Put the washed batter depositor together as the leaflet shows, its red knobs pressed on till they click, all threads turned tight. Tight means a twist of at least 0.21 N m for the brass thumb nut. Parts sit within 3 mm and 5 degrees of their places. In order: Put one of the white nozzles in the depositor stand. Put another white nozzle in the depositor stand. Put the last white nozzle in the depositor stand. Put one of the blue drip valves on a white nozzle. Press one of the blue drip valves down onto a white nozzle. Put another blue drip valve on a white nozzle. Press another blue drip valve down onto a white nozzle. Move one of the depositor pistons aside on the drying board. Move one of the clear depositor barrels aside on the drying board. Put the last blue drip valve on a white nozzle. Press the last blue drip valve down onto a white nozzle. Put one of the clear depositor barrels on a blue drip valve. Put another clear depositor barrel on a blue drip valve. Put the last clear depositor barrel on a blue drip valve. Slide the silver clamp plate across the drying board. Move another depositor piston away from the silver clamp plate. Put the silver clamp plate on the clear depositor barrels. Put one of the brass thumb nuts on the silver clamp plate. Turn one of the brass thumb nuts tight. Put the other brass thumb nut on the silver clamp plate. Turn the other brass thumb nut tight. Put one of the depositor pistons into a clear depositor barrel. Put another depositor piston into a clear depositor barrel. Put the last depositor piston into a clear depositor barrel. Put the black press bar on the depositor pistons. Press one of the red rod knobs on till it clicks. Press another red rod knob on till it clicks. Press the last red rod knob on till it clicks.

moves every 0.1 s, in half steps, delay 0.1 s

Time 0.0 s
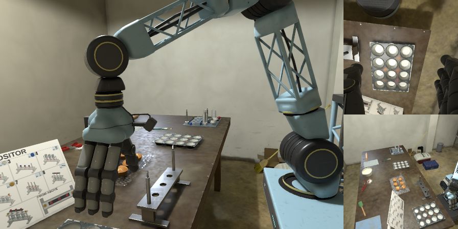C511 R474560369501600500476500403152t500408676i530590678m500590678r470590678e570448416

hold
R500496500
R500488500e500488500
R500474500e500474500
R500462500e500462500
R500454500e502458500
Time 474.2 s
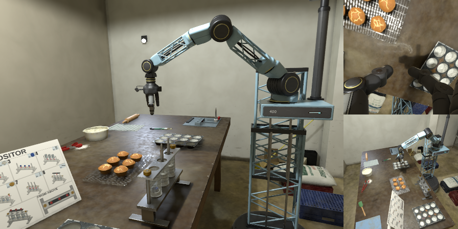C511 R469561610500600503499497600030t500472675i530623659m500525678r470624657e568446563

B444504421
B444504421
B443505420
B443505420
B444505423
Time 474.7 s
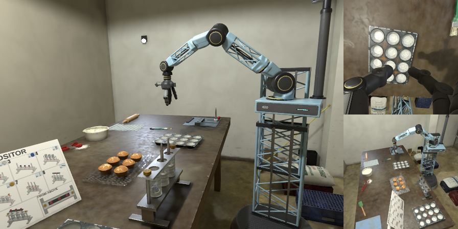C511 R497561705501600503532497595030t500472675i530623659m500525678r470624657e578446633

B446504425
B448504427
B450504430
B452504433
B455504438
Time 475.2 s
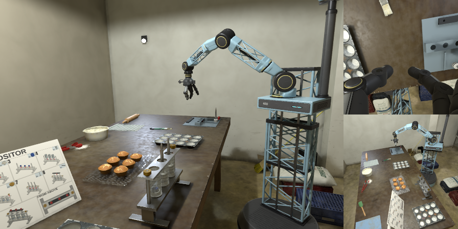C511 R539561767502600502554497584030t500472675i530623659m500525678r470624657e596446673

B459503443
B463503450
R497500495 B466502456
B470502462
B475502469
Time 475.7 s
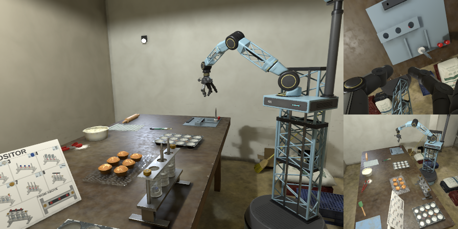C511 R583561809502600502570497571030t500472675i530623659m500525678r470624657e622446707

R498498498 B481501476
B486501484
R495500495 B490501488
B495501493
hold
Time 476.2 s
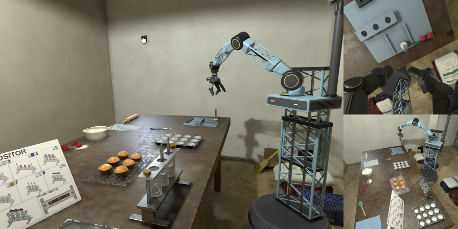C511 R603561822502600502575497566030t500472675i530623659m500525678r470624657e635446719

hold
hold
hold
hold
hold
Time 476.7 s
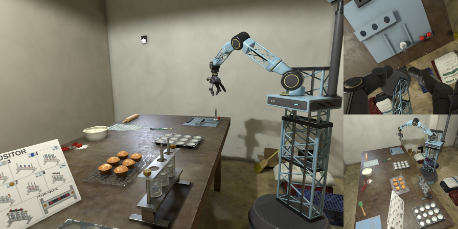C511 R603561822502600502576497565030t500472675i530623659m500525678r470624657e636446720

hold
R503514503 B500500500
R507532506
R508550510498500502500
R510560512
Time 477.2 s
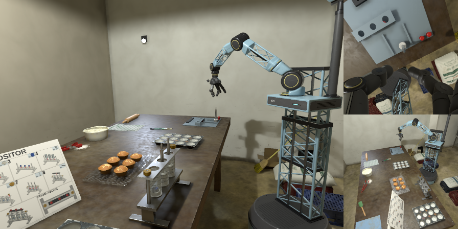C511 R604565823502600502576497565030t500472675i530623659m500525678r470624657e635447721

R513570515499500504500
R514576513499500504500
R510570510
R509560508
R503544505
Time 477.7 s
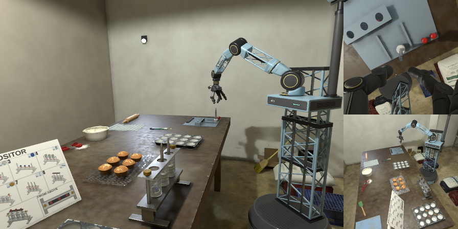C511 R606584826500600500576500566030t500472675i530623659m500525678r470624657e634456729

R502530500500500502500
R500514500
hold
hold
R502500498
R502504500
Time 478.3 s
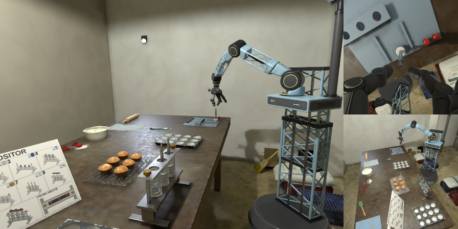C511 R606589826500600500576501566030t500472675i530623659m500525678r470624657e633459732

R500520500
R500540498
R500554498
R500558498
R500554498
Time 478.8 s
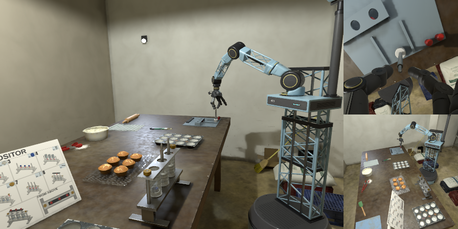C511 R607598826500600500576500565030t500472675i530623659m500525678r470624657e632463733

R498540498
R500522498
hold
hold
hold
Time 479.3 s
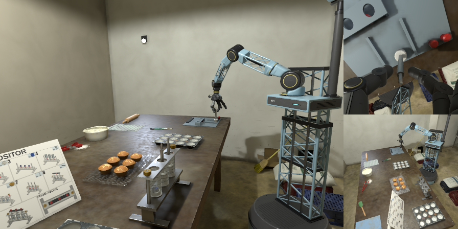C511 R607606826500600500576501565030t500472675i530623659m500525678r470624657e631468736

R498498500t500501500i500502498m500499500
R498498502t500504500m500496500
hold
R500500500t500504500m500496500
Rt500504500m500496500
Rt500504500m500496500
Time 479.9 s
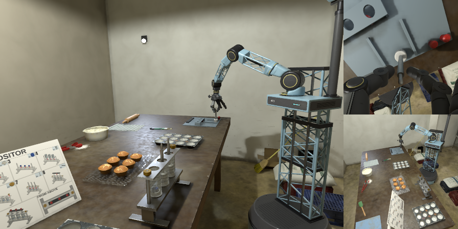C511 R606606826500600500576500565022t500476675i530622660m500521678r470624657e631468736

Rt500504500m500496500
Rt500504500m500496500
Rt500504500m500496500
Rt500504500m500496500
Rt500499500m500499500
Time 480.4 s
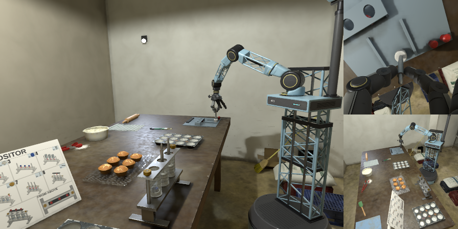C511 R606606826500600500576500565011t500482676i530622660m500516678r470624657e631468736

R500496500t500506497i500501499m500488495r500497503
R500480498t500514494i500497502m500477489r500493506
R498458498t500520491i500493505m500471484r500493506
R493432492500500498500i500493506m500472486r500492506
R486414489i500495503m500472486r500492506
R478400487i500498502r500492506
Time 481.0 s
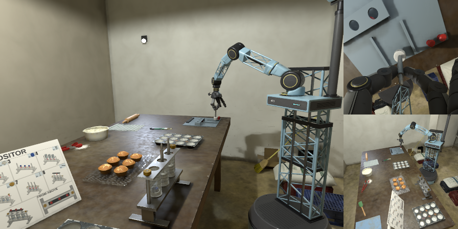C511 R606598826500600500576500565008t500483675i530612668m500514677r470617664e632463733

R476394487500500498500i500496502r500492505
R476390487i500493504r500492505
R474390486
R476390487500500498500i500493504r500493504
R476390487
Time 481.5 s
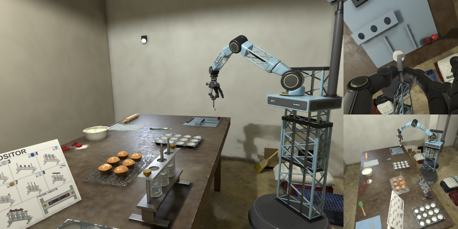C511 R599567822501600501576499565007t500483675i530604672m500514677r470605672e634448721

R475392484i500495502
R476394487r500497501
R480404488500500498500i500497501
R482416490i500497501r500497501
R485438493r500496501
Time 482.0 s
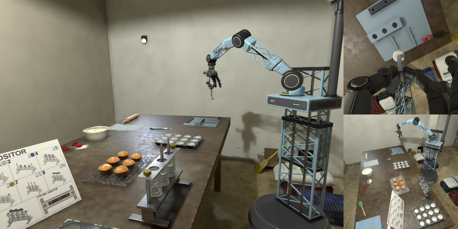C511 R593539819502600502576497565007t500483675i530597675m500514677r470598675e637441714

R491458496
R497480497
R498494498500500500500
hold
hold
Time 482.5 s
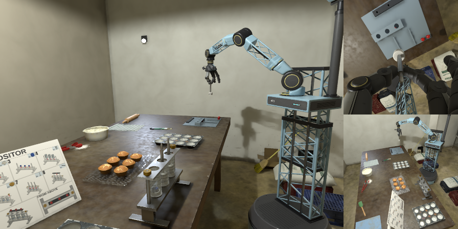C511 R591532818502600502576497565007t500483675i530595676m500514677r470594676e638439713

R500498500
hold
B501500502
B504500506
B510500513
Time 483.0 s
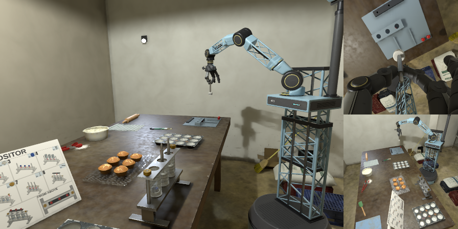C511 R590532817502600502576497565007t500483675i530595676m500514677r470594676e637439713

B515500520
R495500495 B520500527
B524501534
B529501540
B534501545
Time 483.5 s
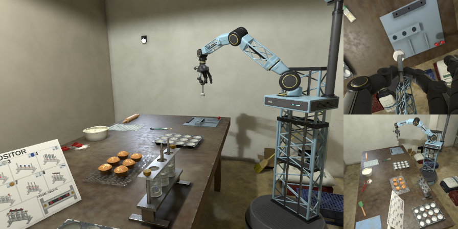C511 R566532798502600502568497573007t500483675i530595676m500514677r470594676e626439702

B538502551
R498500498 B541502559
R497498493 B545502562
B548503566
B551503572
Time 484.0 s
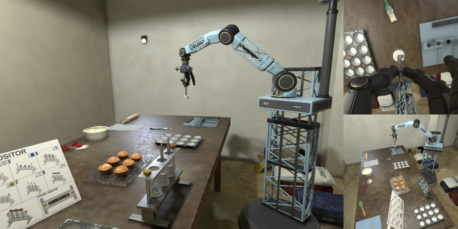C511 R523532752502600502552497585007t500483675i530595676m500514677r470594676e602440671

B553504575
B554504577
B555504578
B557504578
B558504580
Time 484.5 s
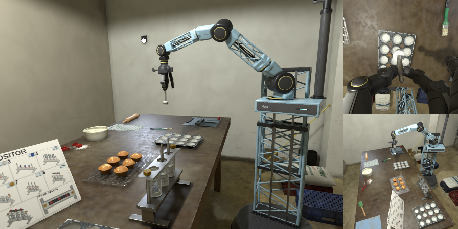C511 R479532667501600503523497597007t500483675i530595676m500514677r470594676e578440610

B557505581
B556505580
B555505577
B554504573
B552504571
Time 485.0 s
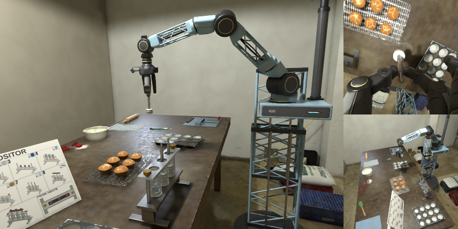C511 R464532587500600503496497600007t500483675i530595676m500514677r470594676e574440564

B550504569
B547504566
B543503560
B540503554
B536503548
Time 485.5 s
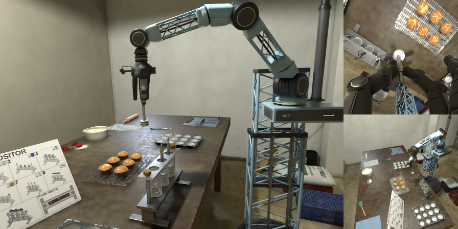C511 R469532511499600503471497596007t500483675i530595676m500514677r470594676e582440516

B532502542
R500498502 B527502534
R498498508 B523502528
B518501522
B513501515
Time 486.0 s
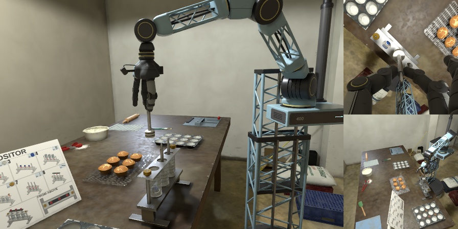C511 R481532468499600503457497590007t500483675i530595676m500514677r470594676e594440487

R499498506 B507501509
hold
hold
hold
hold
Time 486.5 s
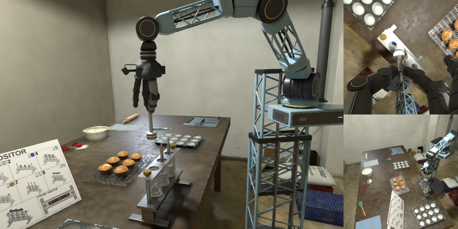C511 R483532463499600503456497590007t500483675i530595676m500514677r470594676e596439482

hold
R500500500
hold
hold
hold
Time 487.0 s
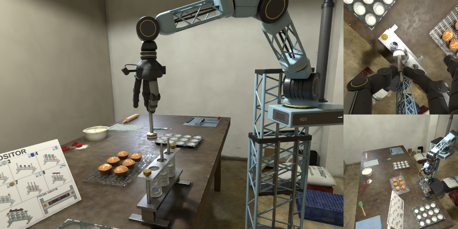C511 R484532461499600503455497589007t500483675i530595676m500514677r470594676e596440481

hold
R503518495 B500500500
R505540487
R505562478
R505574477502502500500
R507578477
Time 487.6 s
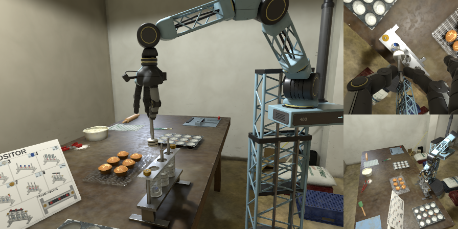C511 R484540459499600503455497589007t500483675i530595676m500514677r470594676e595442479

R507574477
R505558487
R503540495
R500518500500500502500
R502506500
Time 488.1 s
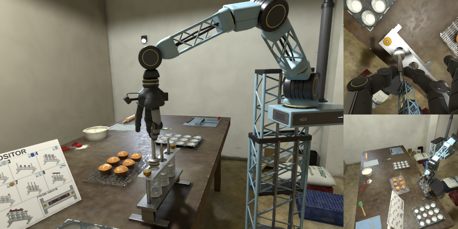C511 R485558455499600504456496590007t500483675i530595676m500514677r470594676e593448474

R502500500
hold
hold
R500504500502500498500
R498508500504500499500
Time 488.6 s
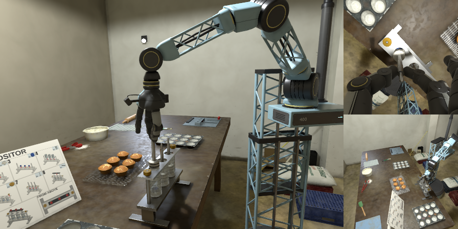C511 R485558455498600504456496590007t500483675i530595676m500514677r470594676e593448474

R498514500
R500514500502500500500
R502514502
R500512500
R500508500
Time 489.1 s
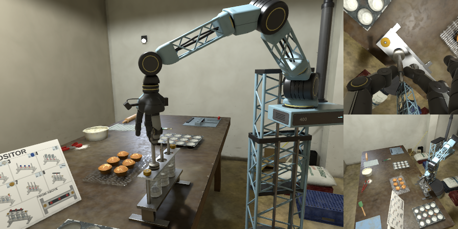C511 R485561455499600506456494590007t500483675i530595676m500514677r470594676e592451472

R500502500
hold
hold
R500518500
R500538500
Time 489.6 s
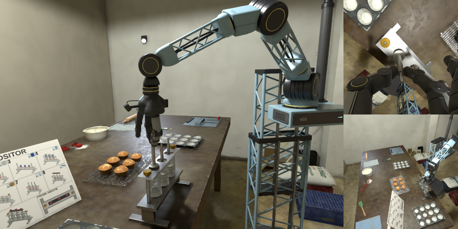C511 R485564455499600506456494590007t500483675i530595676m500514677r470594676e592452472

R500552500
R502552500
R502548502
R502544502
R500534500
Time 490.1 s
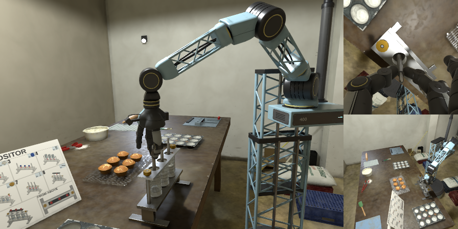C511 R485577455499600506456494590007t500483675i530595676m500514677r470594676e589457470

R500524500
hold
R500502500
hold
hold
R502500500t500514494m500479490
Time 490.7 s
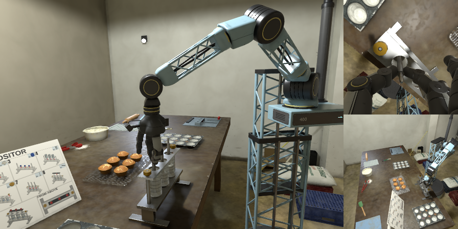C511 R485581455499600506456494590007t500483675i530595676m500514677r470594676e588459469

Rt500505498m500492497
Rt500499500m500500501
R500500500m500501500
Rt500499500
Rt500499500m500500499
Rt500497500i500502499m500502499r500502499
Rt500492500i500511494m500508500r500511495
Rt500491500i500520489m500510500r500520489
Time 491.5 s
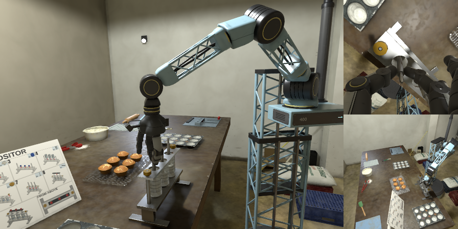C511 R485581455499600506456494590013t500480675i530595676m500517677r470595676e588459469

Rt500494501i500520488m500507501
Ri500516489r500515490
Ri500510492r500511492
Ri500507494r500509493
hold
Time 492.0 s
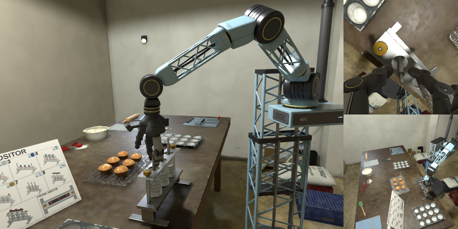C511 R485581455499600506456494590030t500472676i530621660m500526678r470620661e588459469

Rr500503497
hold
R500496500
R500482500
R500466500
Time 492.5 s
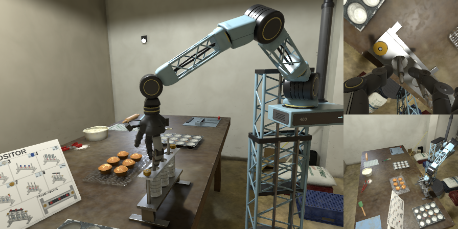C511 R485580455499600506456494590030t500472676i530624657m500526678r470624657e588459469

R502452500
R502446500
R500452500
R500466500
R500482500
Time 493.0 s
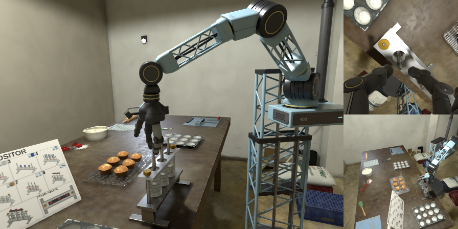C511 R485568455498600506456494590030t500472676i530624657m500526678r470624657e591454471

hold
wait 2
Rt500497501i500499501m500503501r500499501
Rt500481506i500491508m500519505r500491508
Rt500458506i500479515m500539505r500479515
Rt500445500i500472518m500554500r500471518
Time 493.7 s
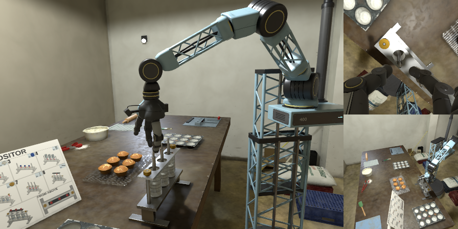C511 R485567455499600506456494590052t500462680i530620662m500537682r470619661e591453471

Rt500456496i500476513m500541496r500475514
Ri500485507m500527494
Rt500485495r500494503
hold
Rr500499500
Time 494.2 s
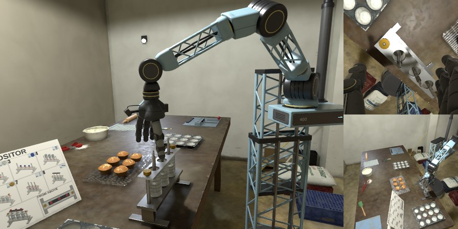C511 R485567455499600506456494590152t500411678i530591678m500589678r470591678e591453471

R500492500t500501499i500496500m500497500r500496500
R500478502t500506500i500493500m500493500r500493500
R498468508500506500500t500509500i500491500m500490500r500491500
R494466517500512500500t500510499i500491499m500490499r500490499
R491472523500516500500t500509499i500490499m500490499r500490499
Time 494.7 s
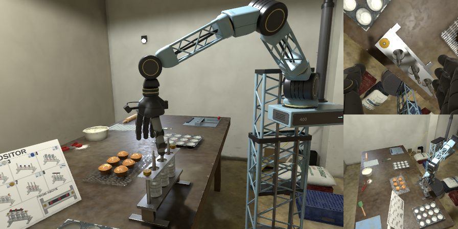C511 R485562456499600506459494591141t500416677i530581679m500580679r470581679e592451473

R489478524500520500500t500507499i500490499m500490499r500490499
R491482525502518500500t500507500i500490500m500490500r500490500
R494486519502514500500t500507499i500490500m500490500r500490500
R496492511500508500500t500507499i500489500m500489500r500489500
Rt500508499i500489500m500489500r500489500
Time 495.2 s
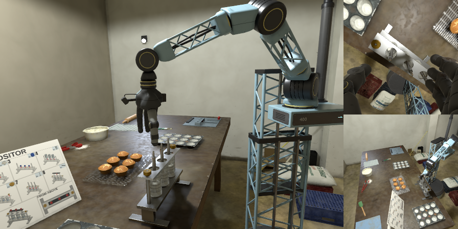C511 R483557461499600507472493596116t500427676i530567678m500566678r470567678e591450474

R500498502t500508500i500489500m500489500r500489500
Rt500509500i500489500m500489500r500489500
Rt500510500i500488500m500489500r500489500
Rt500510500i500488500m500489500r500489500
Rt500510500i500488500m500488500r500488500 B498500499
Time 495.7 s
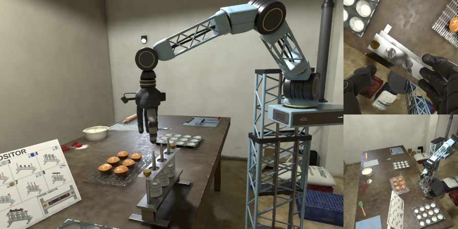C511 R482557462499600507473493596088t500438676i530550678m500549678r470550678e591450474

Rt500510500i500489500m500488500r500488500 B493500495
Rt500510500i500495500m500495500r500495500 B486500491
Rt500511500i500495500m500496500r500496500 B480500487
Rt500512500i500496500m500497500r500496500 B473500484
Rt500512500 B467501480
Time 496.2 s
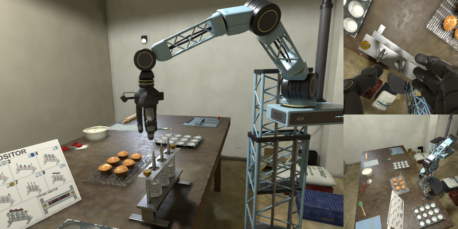C511 R479557472500600507475493597061t500452676i530537678m500536678r470537678e588450481

Rt500503500m500498500 B461501476
R499498506i500500501m500500501r500500501 B456501473
Rt500502500m500499500r500499500 B450501470
Ri500499500 B445502465
R499500504t500512498i500494499m500494499r500494499 B441502461
